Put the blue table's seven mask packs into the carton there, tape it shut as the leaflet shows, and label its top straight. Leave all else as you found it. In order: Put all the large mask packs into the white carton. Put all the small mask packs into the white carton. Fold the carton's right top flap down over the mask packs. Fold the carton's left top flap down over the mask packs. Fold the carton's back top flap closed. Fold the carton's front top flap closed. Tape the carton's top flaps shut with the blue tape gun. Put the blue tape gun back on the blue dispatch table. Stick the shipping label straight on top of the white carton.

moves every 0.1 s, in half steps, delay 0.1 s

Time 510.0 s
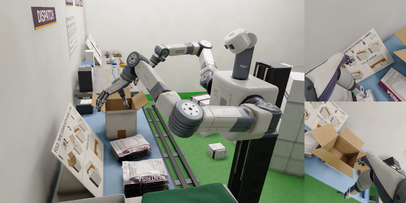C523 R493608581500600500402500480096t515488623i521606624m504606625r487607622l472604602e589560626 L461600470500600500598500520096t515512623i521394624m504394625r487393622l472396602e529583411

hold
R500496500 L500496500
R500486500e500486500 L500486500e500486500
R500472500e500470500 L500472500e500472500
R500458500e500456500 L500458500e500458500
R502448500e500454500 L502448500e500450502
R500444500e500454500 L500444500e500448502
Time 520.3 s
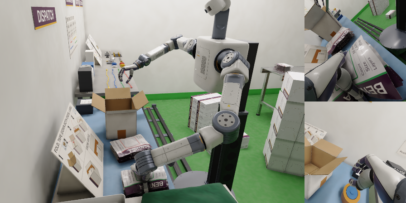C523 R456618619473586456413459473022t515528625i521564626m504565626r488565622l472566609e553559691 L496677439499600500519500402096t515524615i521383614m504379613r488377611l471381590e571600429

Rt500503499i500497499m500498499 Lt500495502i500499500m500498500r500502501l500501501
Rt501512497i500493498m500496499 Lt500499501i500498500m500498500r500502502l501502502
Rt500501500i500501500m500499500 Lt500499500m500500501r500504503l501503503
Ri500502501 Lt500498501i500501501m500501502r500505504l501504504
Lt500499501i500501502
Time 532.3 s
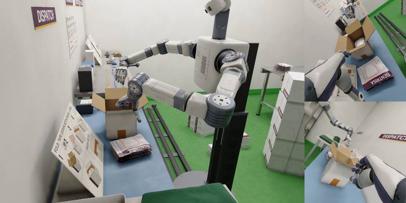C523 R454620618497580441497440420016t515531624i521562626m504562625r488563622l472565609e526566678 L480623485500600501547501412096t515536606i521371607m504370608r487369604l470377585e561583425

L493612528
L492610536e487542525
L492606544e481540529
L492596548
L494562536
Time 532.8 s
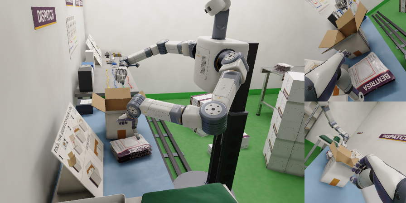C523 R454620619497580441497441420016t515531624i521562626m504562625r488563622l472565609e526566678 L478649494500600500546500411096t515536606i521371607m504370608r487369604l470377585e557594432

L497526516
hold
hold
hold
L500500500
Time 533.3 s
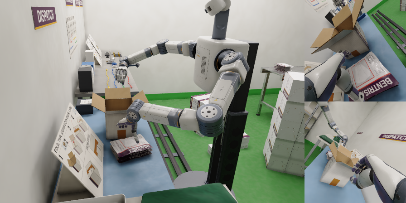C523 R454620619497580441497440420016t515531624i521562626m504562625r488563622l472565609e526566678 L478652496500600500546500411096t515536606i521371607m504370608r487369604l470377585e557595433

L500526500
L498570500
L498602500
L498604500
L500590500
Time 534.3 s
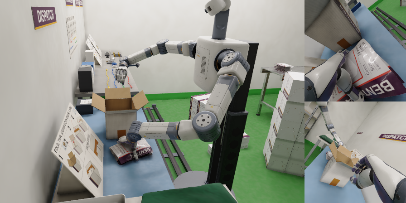C523 R454620619497580441497440420016t515531624i521562626m504562625r488563622l472565609e526566678 L477679496500600500546500411096t515537606i521371607m504370608r487369604l470377585e557607441

Lt500496503i500502502m500501501r500506505l501503503
Lt500485510i500508505m500505503
Lt501473515i499515508m500509504
Lt501470514i499516507m500510504r500502502l500499499
L500504502t501471513i500513506m500508504r500501502l500499499
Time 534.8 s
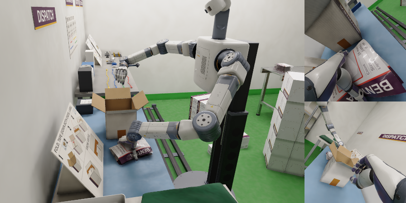C523 R454620619497580440497440420016t515531624i521562626m504562625r488563622l472565609e526566678 L477678496500600500546500411096t515524614i520382613m504378612r488375609l472382591e557606441

L500506502t501473511i500510505m500505503r500502502
L500506504t501474509i500509504m500504502r500503502l500501501
L500508504t501474508i500509504m500504502r500503502l500502502
L500508506t501473507i500509504m500505503r500504503l500503502
L500508506504500500500t501473505i500509504m500505503r500504503l500503502
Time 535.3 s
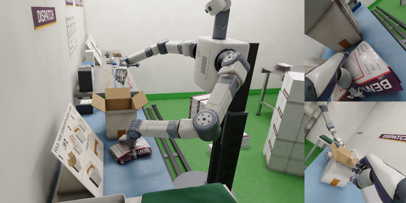C523 R455620619497580441497440420016t515531624i521562626m504562625r488563622l472565609e526566678 L477676495500600498546499411096t516512621i521391618m504385616r488379613l472384593e556605440

L502508506t501472504i500510504m500505503r500505503l500503502
L502508504t502471503i500510504m500505503r500505504l500502502
L500508504t502472502i500509503m500505503r500505503l499501501
L500508504t502468500i500516505m500513506r500511506l499507505
Lt501466500i500516505m500513506r499512505l500509506
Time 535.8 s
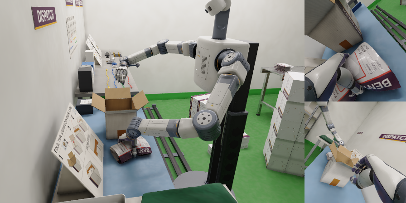C523 R455620619497580441497440420016t515531624i521562626m504562625r488563622l472565609e526566678 L477674495501600498546498411082t516496625i520403624m504395622r488388619l472391599e556605440

L502510504t501469500i500514505m500511505r499510503
Lt501472499i500515503m500510502r500509501l500507504
Lt501477496i500516501m500514499r500508500l500506503
L504514498t502480493i500519498r500511500l500509504
Lt502476488i500530493m500518497r500512500l500509504
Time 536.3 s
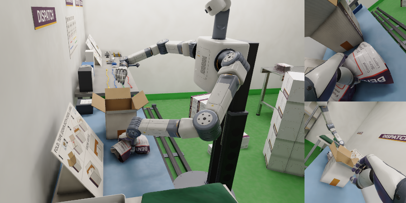C523 R454620619497580440497440420016t515531624i521562626m504562625r488563622l472565609e526566678 L477674497499600501546501411034t517464624i520416628m504414625r488404622l472404606e556605440

Lt501486492i501524494m500513498r500508500
L504510496t499509501i501505498m500502500r500503500l500503501
Lt498532506i501483502m500489502
Lt498535505i500478502m500486502r500499500l500499500
Lt498530501i500480501m500488501
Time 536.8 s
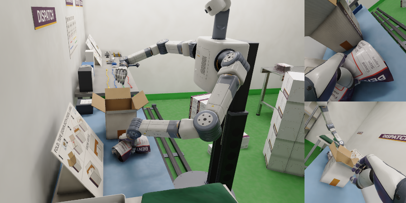C523 R454620619497580441497440420016t515531624i521562626m504562625r488563622l472565609e526566678 L477674496500600501546501411049t516481624i521417626m504415625r488411622l472409609e557605440

Lt499523499i500488499m500495500
Lt499516498m500499500
hold
Lt500491502i500505501m500502501r500505500l500504500
Lt501474501i500513501m500506500l500504500
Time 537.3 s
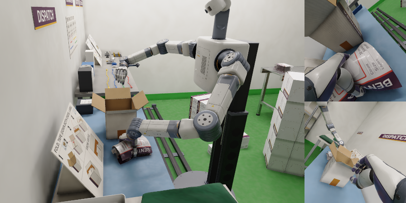C523 R454620619497580441497440420016t515531624i521562626m504562625r488563622l472565609e526566678 L477674496499600501546501411080t515504623i521407625m504411625r488411622l473411609e557605440

Lt502461498i500519501m500509500l500502500
Lt503454492i500522499m500512499r500502500
L500508502t503458488i500522496m500514498r500508500l499504499
Lt502475491i500521495m500516498r500515500l499511498
L502506498t500494498i500514497m500513499r500516500l499514498
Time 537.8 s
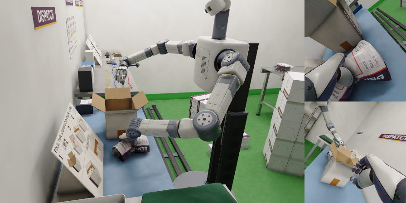C523 R454620619497580440497440420016t515531624i521562626m504562625r488563622l472565609e526566678 L477675496500600501546501411009t518455617i521434623m504429623r488422622l473422610e557605440

Lt499505503i500505500m500507500r500513500l500511499
Lt498506503i500502500m500502500r500507500l500506500
Lt498511503i500496501m500496501r500499500l500498500
Lt498516504i500490502m500491502r500492500l500492500
Lt499516503i500489502m500490502r500491500l500491500
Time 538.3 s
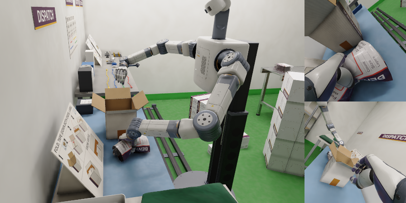C523 R454620619497580441497440420016t515531624i521562626m504562625r488563622l472565609e526566678 L477674496500600501546501411025t516471623i521432624m504431624r488430622l472427609e557605440

Lt499514502i500490501m500491501r500493499l500493500
Lt499511500i500494500m500494500r500496499l500496500
Lt499508500m500496500r500497499l501497500
Lt499506500r500499500l501500500
Lt500495500i500504500m500504500r500504500l500504500
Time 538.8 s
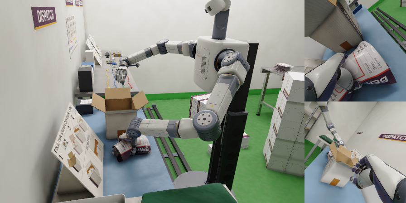C523 R454620619497580440497440420016t515531624i521562626m504562625r488563622l472565609e526566678 L477674496500600500546500411049t515486624i521421625m504422625r487421621l473419609e557605440

hold
L500506498i500505500m500505500r500505500l500505500
Li500505500m500503500r500504500l500503500
Lt500495500i500505500
Lt500499500i500501500m499500500r500504500l500503500
L502506498t501483497i500508499m500504499r500505500l500504500
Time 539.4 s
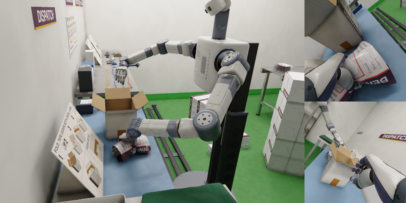C523 R454620619497580440497440420016t515531624i521562626m504562625r488563622l472565609e526566678 L477674496500600500546500411042t515484624i521425625m504427625r487427621l473425609e557605440

Lt502468491i500516496m500509497l500504500
Lt503461487i499521495m501511497r500503500l500503500
Lt502477492i499515496m500509498r500505500l500505500
Lt500495499i500506499m500505500r500507500l500507500
Lt499504503i500503501m500502501r500507500l500507500
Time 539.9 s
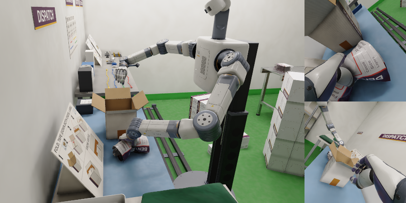C523 R454620619497580441497440420016t515531624i521562626m504562625r488563622l472565609e526566678 L477675496500600500546500411003t517456618i520439623m504438623r487433622l472431609e557605440

Lt499505503i500501501r500506500l500506500
Lt499503502m500501501r500505500l500505500
Lt500502501i500500501
Lt499502501i501499501
Lt499502501r500502499l500502500
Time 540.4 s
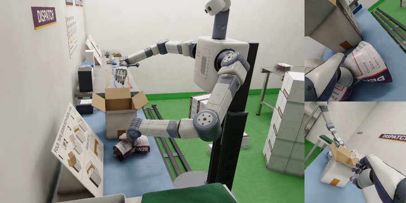C523 R454620619497580440497440420016t515531624i521562626m504562625r488563622l472565609e526566678 L477674496500600500546500411014t516467623i521438624m504439625r487441622l472439610e557605440

L500496498t499501501e498492494
L500482498t499501500e498486490
L500458494i500501500r500502500e501478482
L501434488t500499500l501502500
L505416478t500499500i500501500
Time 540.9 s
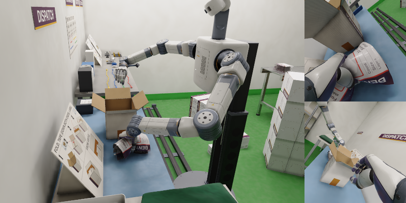C523 R454620619497580441497440420016t515531624i521562626m504562625r488563622l472565609e526566678 L478667495500600500546500411020t515472624i521436625m504439625r487442622l472440610e557601436

L506402468m500500501
L506394464
L504390466
L505388476500492498500
L501386486500482498500e507448474
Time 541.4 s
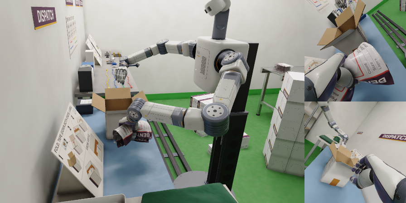C523 R454620619497580440497440420016t515531624i521562626m504562625r488563622l472565609e526566678 L479642487500600500548500412021t515473625i521435625m504439626r487442622l473441610e561591428

L498384496500474500500e503448478
L494386500500472500500e499450482
L491396514500470498500
L484410533500466498500
L477438565498460494500
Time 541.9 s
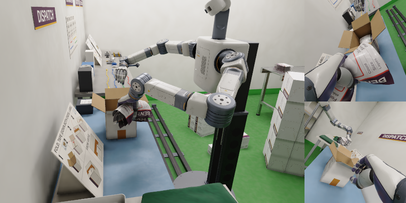C523 R454620618497580441497440420016t515531624i521562626m504562625r488563622l472565609e526566678 L477616489500600500568500426021t515473625i521435625m504439626r487442622l473441610e559580425

L466464594498452492500
L462484616498448490500
L458492624498446492500
L458492628498446492500
L458492628498444492500
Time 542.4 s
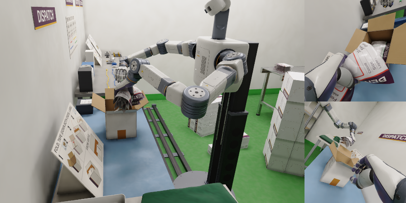C523 R454620619497580441497441420016t515531624i521562626m504562625r488563622l472565609e526566678 L468611516508600500592493461021t515473625i521435625m504439626r487442622l473441610e536579442

L458492626496444490500e404484627
L458494626496444490500e413478640
L458496622496446492500e429478644
L462502616498446492500e445482645
L470522592498456494500
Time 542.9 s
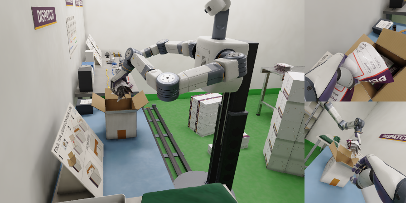C523 R454620619497580441497440420016t515531624i521562626m504562625r488563622l472565609e526566678 L458610546516599502598484507021t515473625i521435625m504439626r487442622l473441610e516575476

L481550563498474496500
L490578533500490498500
L496594510
L500604500
L500606498500500502500e514548501
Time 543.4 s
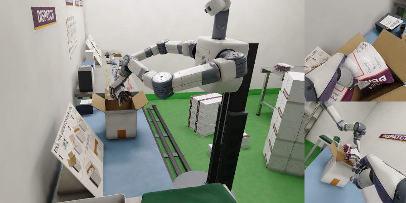C523 R454620618497580441497441420016t515531624i521562626m504562625r488563622l472565609e526566678 L455628555518598504596482519021t515473625i521435626m504439626r487443622l473441610e516583487

L500602500e514544505
L500590502e512536507
L500576500
L500564500
L502544500t500501501i500498501m500497501r500496501l499496500
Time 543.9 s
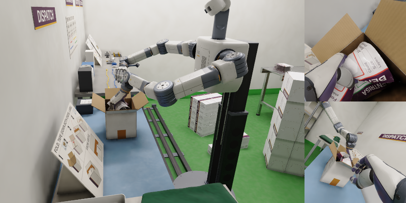C523 R454620619497580441497440420016t515531624i521562626m504562625r488563622l472565609e526566678 L455649555517598504597482519021t515473625i521435626m504439626r487443622l473441610e519592489

L502524500t499517502i500482503m500481503r500484504l498483501
L500506500t500533499i500465499m500466501r500463502l497464497
Lt500534497i500467497m500464499r501460498l500466494
Lt500527494i500473493r501471496
Lt500517495i500488497m500486497r500485496l503491496
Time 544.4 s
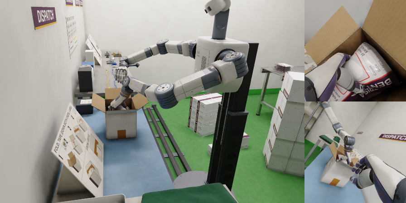C523 R454620619497580441497440420016t515531624i521562626m504562625r488563622l472565609e526566678 L455652555517598504597483519096t515513623i521395624m504399627r488398623l472404606e520593490

Lt500507497i500497499
Lt500498501i500502501r500497499l500494497
Lt500495502l499495497
Lt500495502l499497498
hold
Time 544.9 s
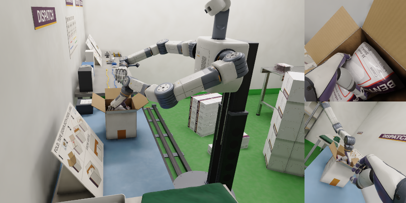C523 R454620619497580441497440420016t515531624i521562626m504562625r488563622l472565609e526566678 L455652555517598504597483519096t515515622i521393623m504392625r488392621l472396602e520593490

Lt500498501
Lt500499500
hold
hold
hold
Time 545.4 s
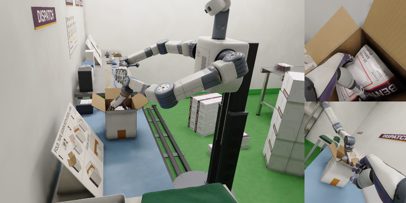C523 R454620619497580441497440420016t515531624i521562626m504562625r488563622l472565609e526566678 L455652555517598504597483519096t515514622i521393623m504392625r488392621l473398603e520593490

hold
hold
hold
hold
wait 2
L502458494500512502500
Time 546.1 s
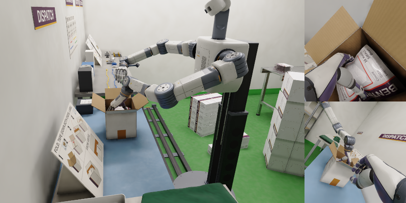C523 R454620619497580441497440420016t515531624i521562626m504562625r488563622l472565609e526566678 L455652555517598504597483519096t515514622i521393623m504392625r488392621l473398603e520593490

L502414490500522506500
L499384484500530508500e486446449
L503386484500530506500
L501388484500530506500
L501394486500530506500i500501500m500501500r500501500
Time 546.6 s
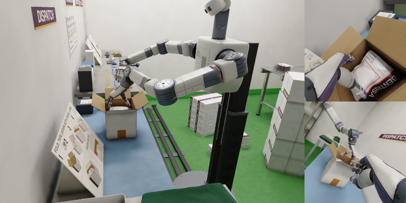C523 R454620618497580440497440420016t515531624i521562626m504562625r488563622l472565609e526566678 L456631552512599501599488500096t515514622i521393623m504392625r488392621l473397603e518583479

L501408482500532506500
L503424476502534508500t500498501i500502501m500503500r500502501l499499499
L502452466504534510500e513480443
L500476460508534510500t500497501i500503501m500503500r500503500l499500500
L500494458508536510500
